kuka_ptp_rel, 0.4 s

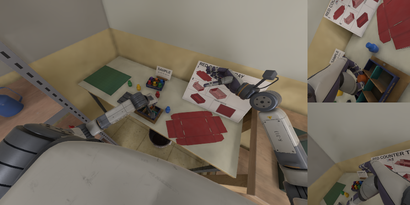R joints 31 40 -27 111 -105 38 -123, 572 -81 346, 3 96 -29, 100 -1 8, 96, tips 15 -12 123, 21 106 124, 4 106 125, -13 107 122, -28 104 102. L joints 10 33 -31 115 13 -68 7, 499 191 58, 15 24 -96, -87 49 -2, 16, tips 15 -30 124, 23 -62 125, 6 -61 125, -10 -43 56, -22 -42 51. Torso joints 772. Base. Camera 118 26 673, 54 20 -81, 35 -94 0

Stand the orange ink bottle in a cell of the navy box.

L: PTP_REL {A1 -0.01, A2 -0.06, A3 -0.04, A4 -0.14, A5 -0.05, A6 0.11, A7 -0.01}
L: GRIP(23.0)
L: SET_thumb({thumb_x -0.2, thumb_y 15.8, thumb_z 3.4})
L: SET_index({index_x 1.2, index_y -9.6, index_z 1.8})
L: SET_middle({middle_x 0.3, middle_y -12.7, middle_z 3.8})
